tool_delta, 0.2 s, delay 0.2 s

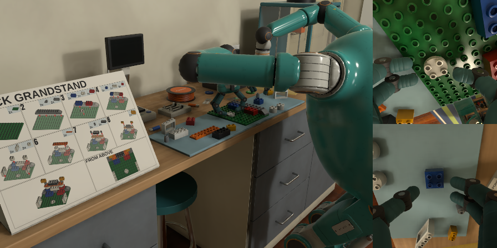R 320 424 1467, 0 100 0, -72 0 69, 41, tips 0 -30 145, 12 28 146, -12 29 146. L 173 468 1287, 11 99 -5, 95 -9 31, 45, tips 0 31 130, 12 -34 130, -12 -29 131. Base. Camera 494, 0 37 93, 100 0 0

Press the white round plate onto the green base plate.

R500500500500500500501t500500500i500500500m500500500 L500503493510511499498t500500500i500505501m500500500 B500500500
